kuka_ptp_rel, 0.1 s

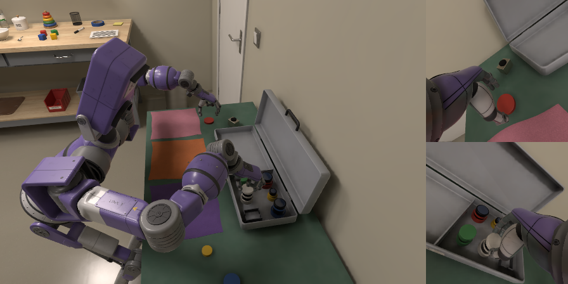R joints 133 25 -91 97 -117 75 -114, 606 -3 879, 0 0 -100, 99 17 0, 36, tips 14 21 124, 25 71 126, 6 72 125, -11 43 56. L joints 126 109 -87 115 77 -59 25, 412 505 851, -1 -1 -100, -97 -25 1, 68, tips 15 -5 125, 23 -88 125, 7 -88 125, -10 -40 66. Torso joints 262. Base. Camera 535 -638 1613, -7 77 -64, 100 9 0

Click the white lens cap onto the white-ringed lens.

R: PTP_REL {A1 -0.19, A2 0.02, A3 -0.11, A4 -0.02, A5 -0.20, A6 -0.17, A7 0.04}
R: GRIP(20.5)
